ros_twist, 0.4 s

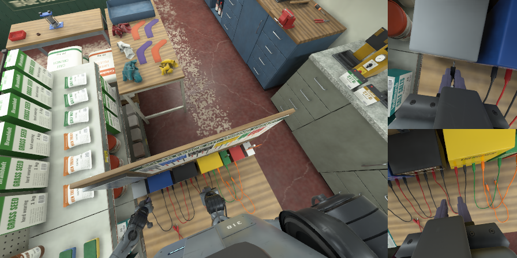R 125 -69 217, 19 0 -98, 0 -100 0, 26. L 188 320 65, 36 0 -93, 0 -100 0, 11. Base. Camera 213 -19 1061, 34 -12 -93, -33 -94 0

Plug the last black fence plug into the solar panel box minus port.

right_twist: {linear: {x: 0.000, y: 0.000, z: 0.000}, angular: {x: 0.00, y: 0.00, z: 0.00}}
right_gripper: {position: 0.026}
left_twist: {linear: {x: 0.032, y: 0.002, z: 0.002}, angular: {x: 0.01, y: -0.03, z: 0.00}}
left_gripper: {position: 0.000}
cmd_vel: {linear: {x: 0.000, y: 0.000}, angular: {z: 0.000}}
